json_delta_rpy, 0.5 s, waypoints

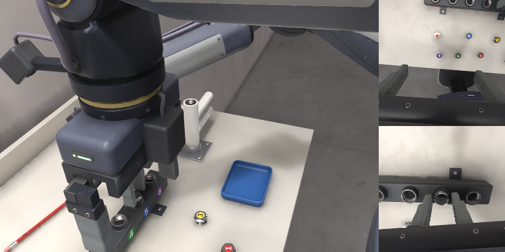R 580 47 65, 0 -1 -100, 12 -99 1, 32. L 433 234 275, 0 0 -100, 0 -100 0, 110. Camera 284 437 540, 34 -74 -58, -92 -39 -4

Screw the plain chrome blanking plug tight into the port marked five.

{"right": {"position": {"x": -0.1, "y": -0.1, "z": 0.0}, "rotation": {"roll": 0.4, "pitch": -0.2, "yaw": 0.0}, "grip": 0.00}, "left": {"position": {"x": -0.1, "y": 0.2, "z": 0.0}, "rotation": {"roll": 0.0, "pitch": -0.1, "yaw": 0.0}}}
